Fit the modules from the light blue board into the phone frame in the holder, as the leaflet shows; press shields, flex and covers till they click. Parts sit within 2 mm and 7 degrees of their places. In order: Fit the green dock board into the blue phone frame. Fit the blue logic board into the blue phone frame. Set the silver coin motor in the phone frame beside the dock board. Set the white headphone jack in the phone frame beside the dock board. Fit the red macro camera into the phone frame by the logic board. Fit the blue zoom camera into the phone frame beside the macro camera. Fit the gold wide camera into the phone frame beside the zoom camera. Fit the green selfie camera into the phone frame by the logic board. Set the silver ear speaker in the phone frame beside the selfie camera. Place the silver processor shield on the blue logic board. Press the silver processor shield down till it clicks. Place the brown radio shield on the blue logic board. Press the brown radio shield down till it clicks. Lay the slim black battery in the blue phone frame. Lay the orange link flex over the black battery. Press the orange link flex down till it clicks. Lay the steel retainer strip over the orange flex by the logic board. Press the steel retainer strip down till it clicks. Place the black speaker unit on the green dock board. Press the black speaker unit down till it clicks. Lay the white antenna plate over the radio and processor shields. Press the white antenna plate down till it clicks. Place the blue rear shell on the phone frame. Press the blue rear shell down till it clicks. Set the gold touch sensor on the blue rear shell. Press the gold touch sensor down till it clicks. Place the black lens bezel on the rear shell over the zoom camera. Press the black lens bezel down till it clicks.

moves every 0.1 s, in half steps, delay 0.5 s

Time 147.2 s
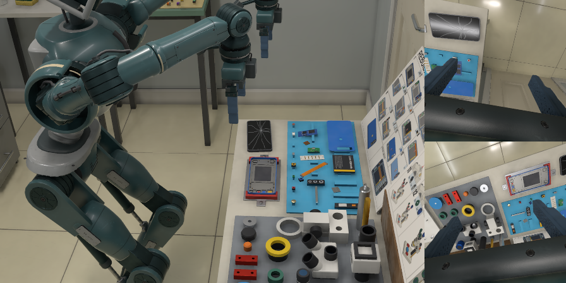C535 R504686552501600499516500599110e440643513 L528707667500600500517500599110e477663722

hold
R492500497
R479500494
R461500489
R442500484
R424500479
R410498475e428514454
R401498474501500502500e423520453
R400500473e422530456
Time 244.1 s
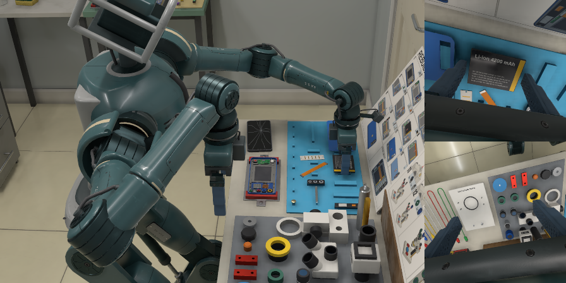C535 R495686475501600499510501599110e447663426 L577761590501600499490499401085e523705644

L500500500500500500497
hold
L500500500500500500497
hold
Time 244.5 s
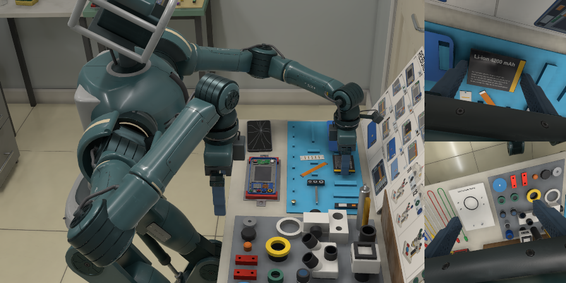C535 R495686475501600499510501599110e447663426 L577761590501600499490499401082e523706644

hold
L500492500
L499482498
L487478498
L472482498
L452488496
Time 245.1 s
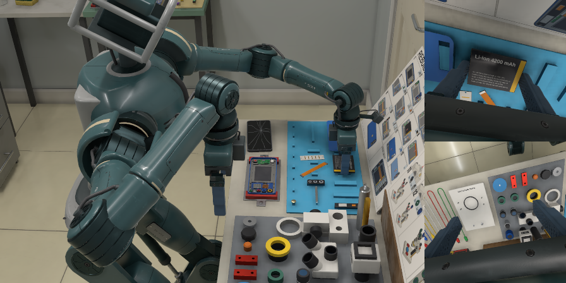C535 R495686475501600499510501599110e447663426 L577761590501600499490499401078e523706644

L434492494
L414494489
L401496490
L397500491
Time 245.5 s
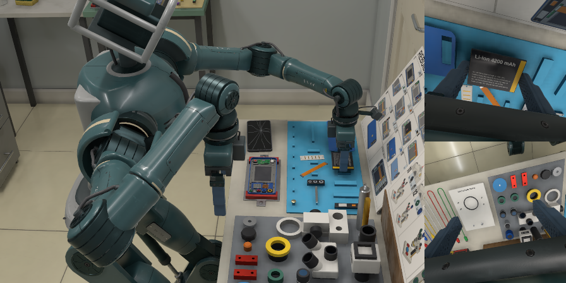C535 R495686475501600499510501599110e447663426 L575758590501600499490499401078e523704645

L397500488
L396502487e483504523
L397504488
L410506490
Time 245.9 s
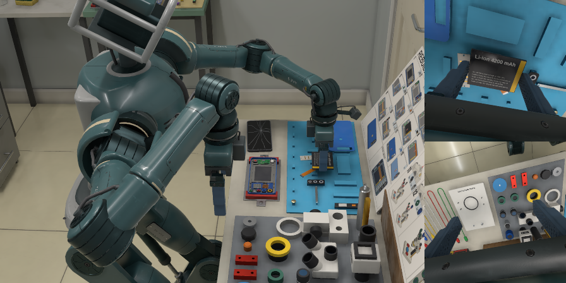C535 R495686475501600499510501599110e447663426 L559756588501600499490499401078e519705652

L425508493
L445510495
L462510496
L482506497
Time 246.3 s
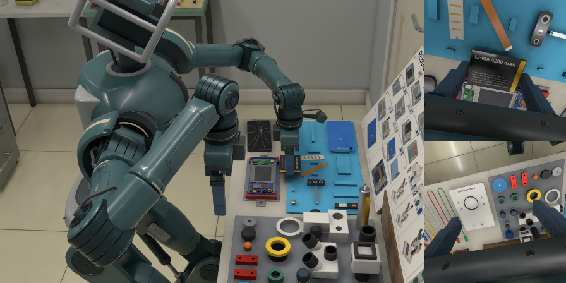C535 R495686475501600499510501599110e447663426 L533756585501600499490499401078e513707659

hold
hold
L500500500
hold
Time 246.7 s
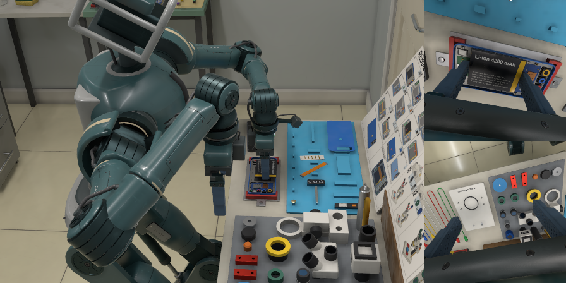C535 R495686475501600499510501599110e447663426 L521758584501600499490499401078e512710660

hold
L500504500499500498500
L500508500
L500508500
L500506500499500498500
L500504500
L498504501
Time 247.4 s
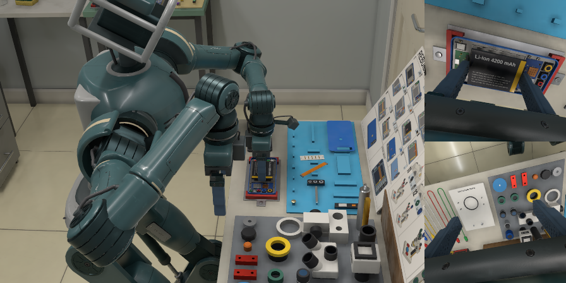C535 R495686475501600499510501599110e447663426 L520759584501600499490499401078e511710660

hold
hold
hold
L502500499500500500505
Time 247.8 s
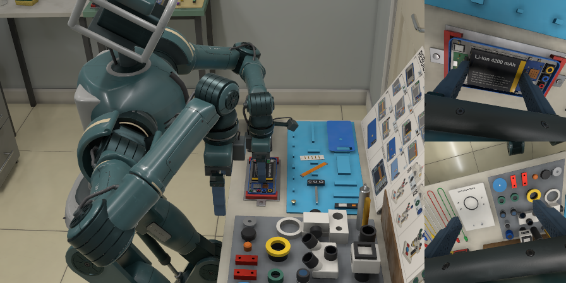C535 R495686475501600499510501599110e447663426 L520760584502600498490498401078e511711660

hold
L500500500
hold
L500496500
L500488500
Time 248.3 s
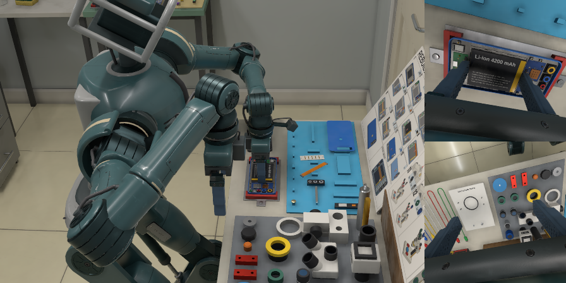C535 R495686475501600499510501599110e447663426 L519761584502600498490498401078e510711660

L506484500500504500500
L515484503500510500500
L531488502500520500520
L546492505501530502500
L561494506501540502500
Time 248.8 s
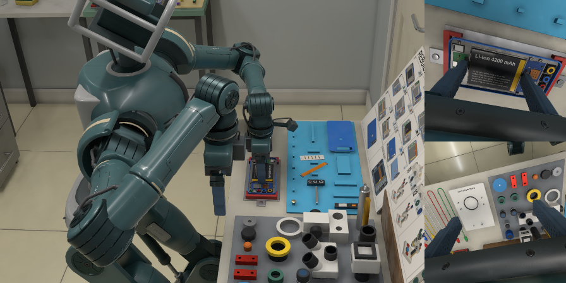C535 R495686475501600499510501599110e447663426 L520760584502600498490498401083e511711660

L573496508500550500500
L580500507500554500500
L582502509500556500500
L576504508502552499500
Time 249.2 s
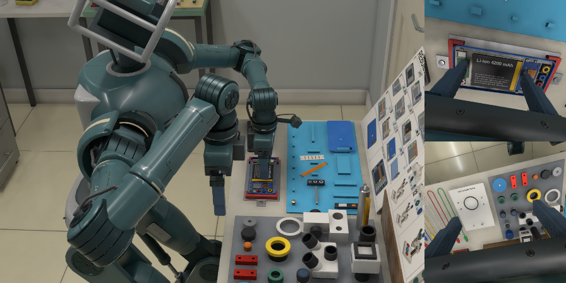C535 R495686475501600499510501599110e447663426 L524757585501600498478498402090e512708660

L566508506502546499500
L552510505500536500500
L536512506500524500500
L520510501502514499500
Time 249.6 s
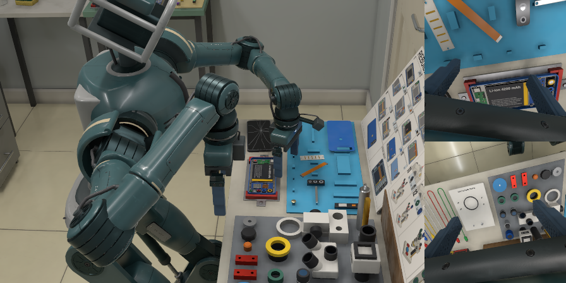C535 R495686476501600499510501599110e447663426 L538756586500600498448498414103e514706659

L508504501
L503500500499502498500
hold
L498500501500500500500
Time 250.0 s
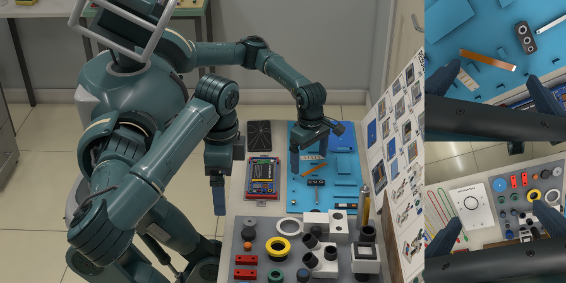C535 R495686475501600499510501599110e447663426 L553758588500600498423499437103e517704655

hold
hold
hold
L499508498
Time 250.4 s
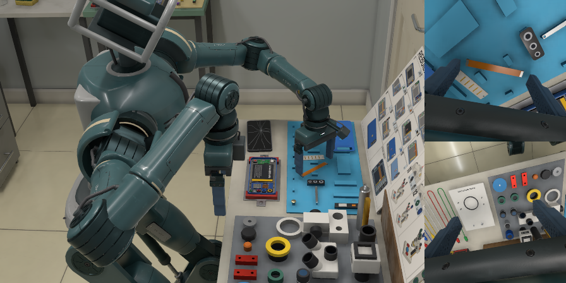C535 R495686475501600499510501599110e447663426 L556759588501600498418499442103e518704654

L499516498
L500518500
L500514500
L500510500
L502506499
hold
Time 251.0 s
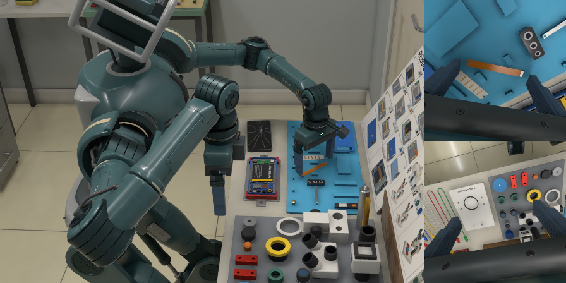C535 R495686475501600499510501599110e447663426 L556760588501600498418500442103e518704654

hold
L500500500500500500497
L500500500500500500496
hold
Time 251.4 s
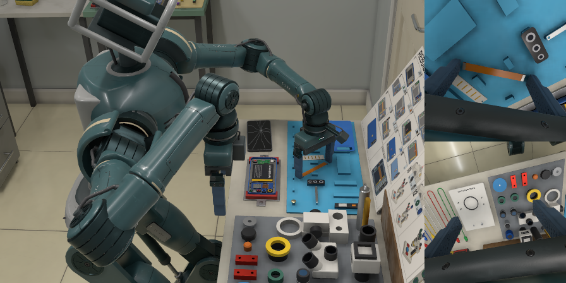C535 R495686475501600499510501599110e447663426 L556763588500600498418499442103e517706654

L500500500500500500497
hold
L500500500500500500497
hold
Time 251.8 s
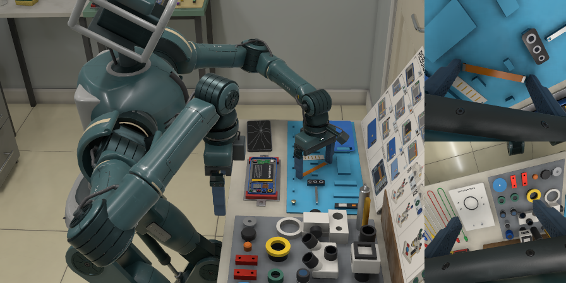C535 R495686475501600499510501599110e447663426 L556763588501600498418500442099e517706654

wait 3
L500494500
L500488500
L500482500
L498480501500498500500
L487480500500490500500
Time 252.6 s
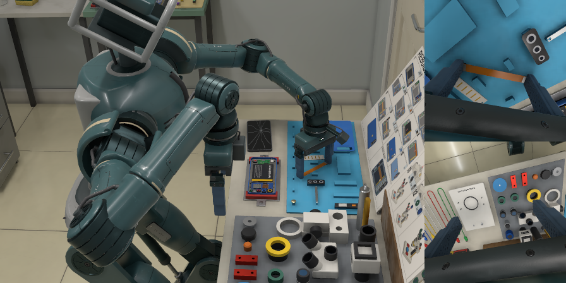C535 R495686475501600499510501599110e447663426 L556763588501600498418500442095e517706654

L472482498500480500500
L452486494500466500500
L434492491500454500500
L416496488500440500500
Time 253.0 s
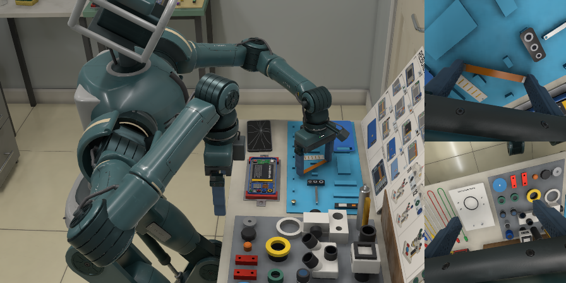C535 R495686475501600499510501599110e447663426 L556760588501600498419500442095e518705654

L406500489500432500500e486510515
L411504489498436501500
L426508490498446501500
L445510495501460502500
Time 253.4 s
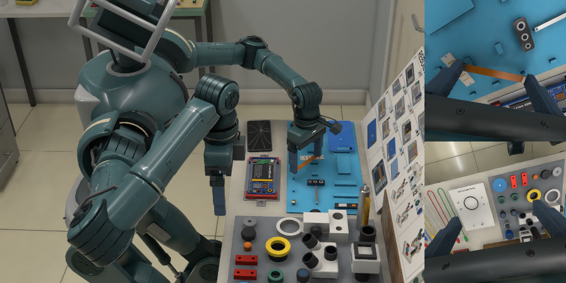C535 R495686475501600499510501599110e447663426 L548757587501600498432499427095e516704656

L465510496501474502500
L482506497500486500500
hold
hold
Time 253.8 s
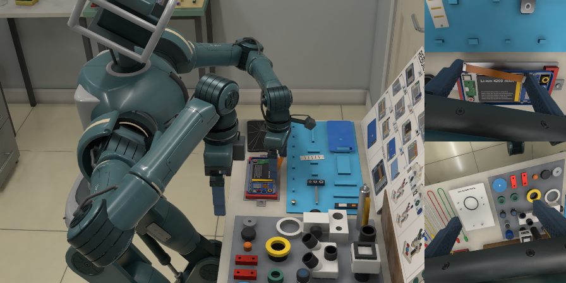C535 R495686475501600499510501599110e447663426 L529757585501600498472499404095e513707659

hold
hold
L500506500499500498500
L500510500498500494500
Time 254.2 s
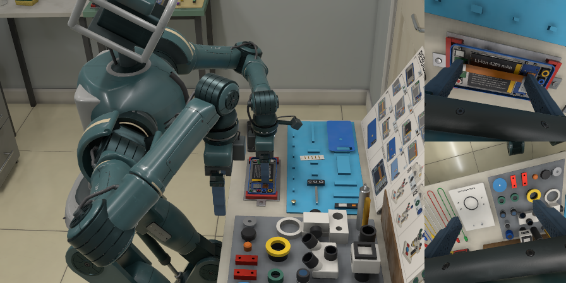C535 R495686475501600499510501599110e447663426 L522759584501600499489499401095e512710659

L498510501
hold
L500502500
hold
hold
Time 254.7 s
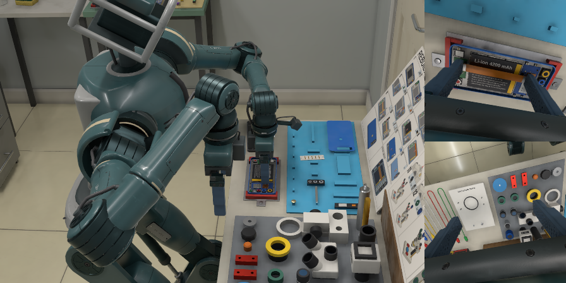C535 R495686475501600499510501599110e447663426 L522759584502600498489498401095e512710659

L500502500500498500504
hold
hold
hold
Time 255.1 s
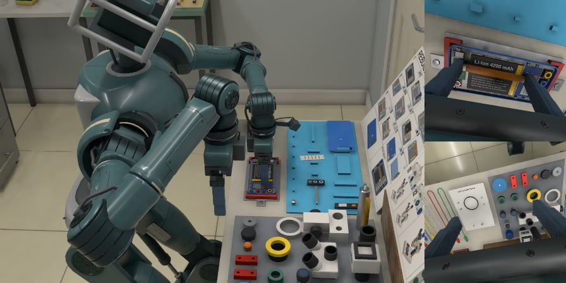C535 R495686475501600499510501599110e447663426 L522760584503600498489498401095e511711660

L500496500
L500492500
L500492500
L500496500501500504500
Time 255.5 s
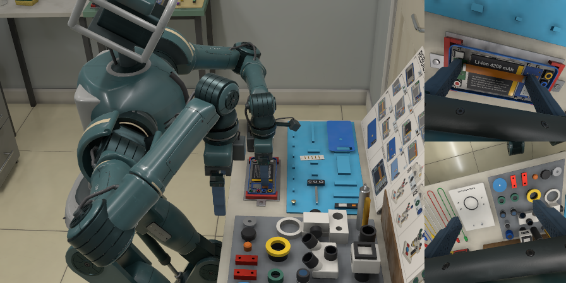C535 R495686475501600499510501599110e447663426 L522761584503600498490498401099e511711660

L500500500501500507500
hold
hold
hold
L500500500500502500481
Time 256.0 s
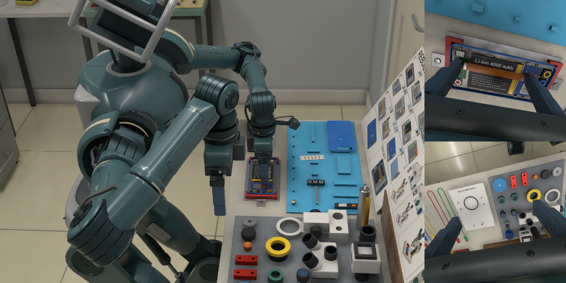C535 R495686475501600499510501599110e447663426 L522759584503600498490498401099e511710660

hold
hold
hold
hold
hold
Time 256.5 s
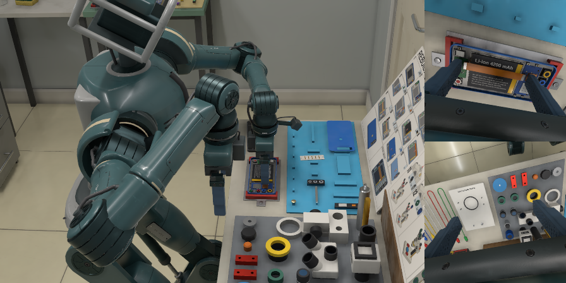C535 R495686475501600499510501599110e447663426 L522759584500600498490498401099e511710660

L500504500
L500510500
L500512500
L500512500
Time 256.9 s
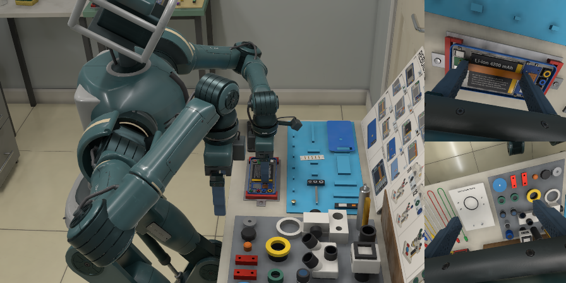C535 R495686475501600499510501599110e447663426 L522759584500600498489498401080e511710660

L500516500
L500518500
L500520500
hold
hold
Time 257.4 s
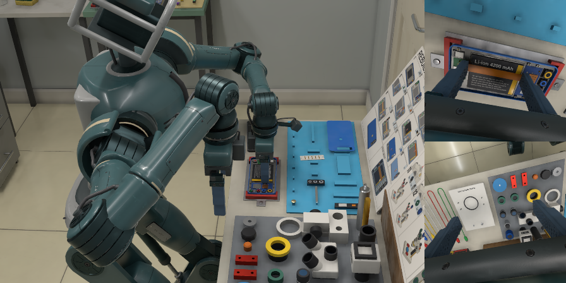C535 R495686475501600499510501599110e447663426 L522760584501600498489498401080e511711660

L500510500
L500502500
L500494500
L502488499
L506484495500508500500
L512484490500518500460
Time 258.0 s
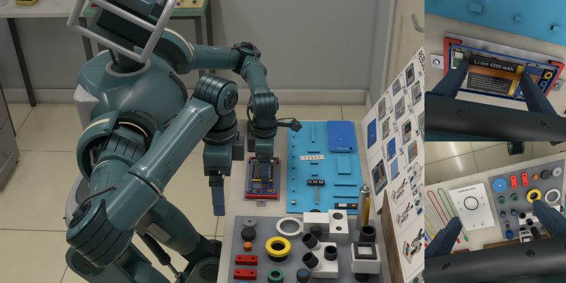C535 R494686475501600499510501599110e447663426 L522760584501600498489498401080e511711659

L523488483500532500460
L532494475500544500460
L539496469501556502460
L547498465500564500460
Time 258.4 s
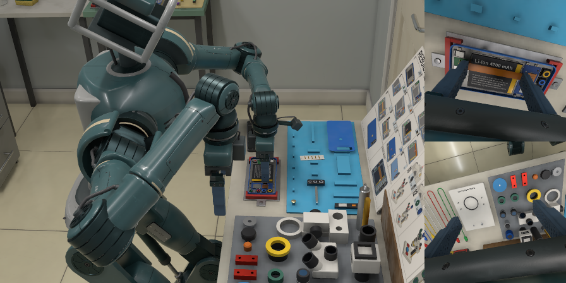C535 R495686475501600499510501599110e447663426 L522758583500600498487498401080e512710659

L548500464500568500464
L547500462500568500500
L547500462500568500500
L548500464499570498500
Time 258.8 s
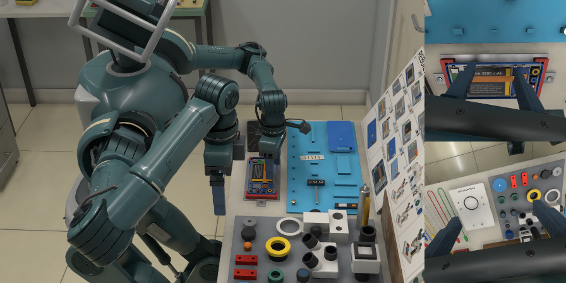C535 R495686476501600499510501599110e447663426 L527757579500600498462498408054e515709655

L548502464499568498500
L547504462500568500500
L541506468500560500500
L535508473499550498500
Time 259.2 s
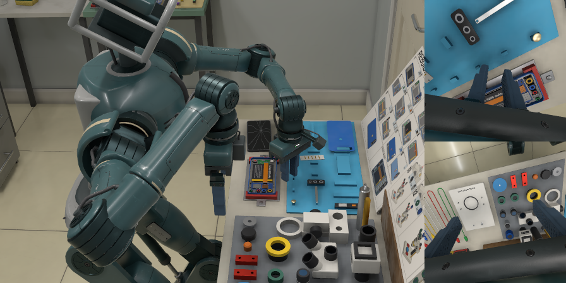C535 R495686475501600499510501599110e447663426 L538756571499600499421499438018e521706646

L526512481499538498500
L518512487500526500500
L508506493500512500500
hold
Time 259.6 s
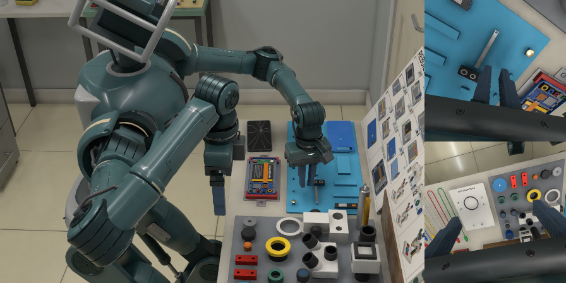C535 R495686475501600499510501599110e447663426 L549757562499600499401499490013e527703635

L500500500
hold
hold
hold
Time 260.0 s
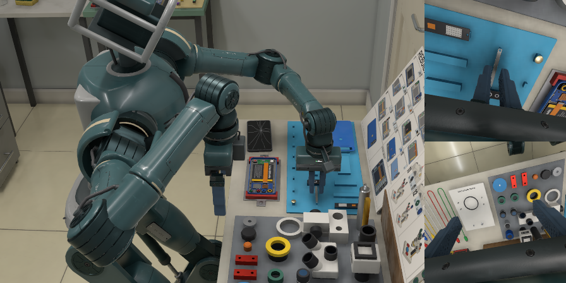C535 R495686475501600499510501599110e447663426 L553759559499600499401499511013e528703631

L500508500
L500516500
L500514500
L500508500
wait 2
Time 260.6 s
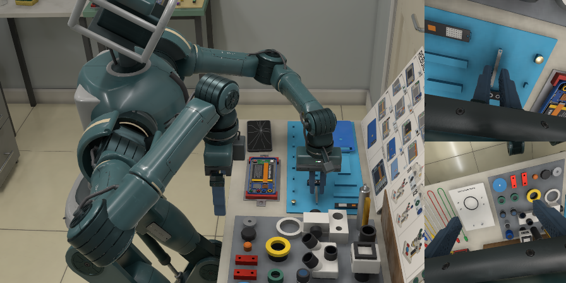C535 R495686475501600499510501599110e447663426 L553759559499600499401500510013e528703631

L499500498499500498497
L499500498499500498496
hold
L501500502500500500497
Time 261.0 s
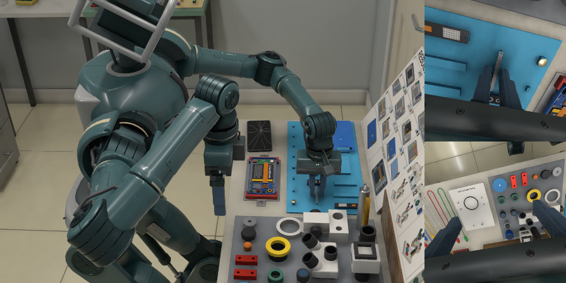C535 R495686475501600499510501599110e447663426 L553762559499600499401500510013e527705631

hold
hold
hold
hold
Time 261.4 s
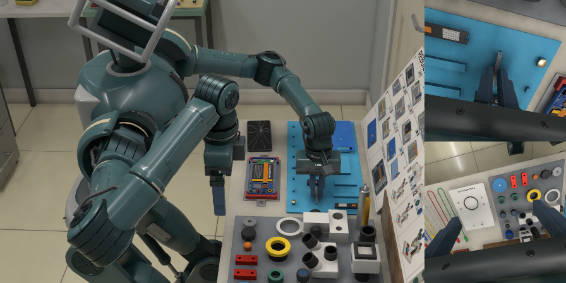C535 R495686475501600499510501599110e447663426 L553762559500600498401500510009e527705631

L500492500501500502508
L498484501
L493480501500508500500
L485480505500518500500
L477484510500532500500
L468490515500544500500
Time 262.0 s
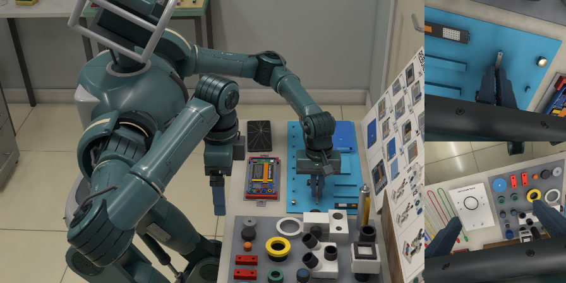C535 R495686475501600499510501599110e447663426 L553761559500600499401500510005e527704631

L456496517500556500500
L449498520501564502500
L446500520501568502500
L446500520500568500500
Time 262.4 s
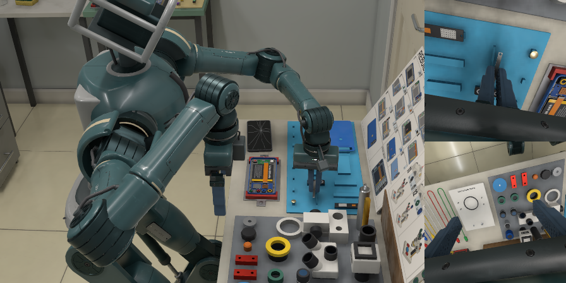C535 R495686475501600499510501599110e447663426 L550757560500600499403500524006e527702633

L447500522500568500500
L447500522501568502500
L449500520500568503500
L449504520500568503500
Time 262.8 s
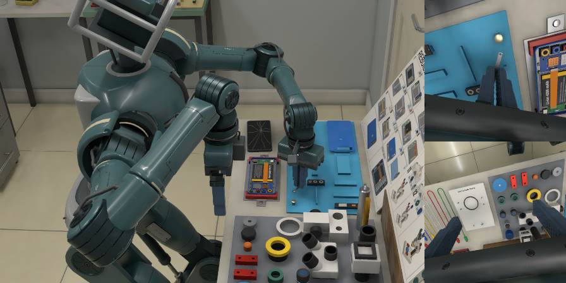C535 R495686475501600499510501599110e447663426 L540757564500600499425501566006e526701639

L455506518500560500500
L462508514500548500500
L472510511501536502500
L482510507501524502500
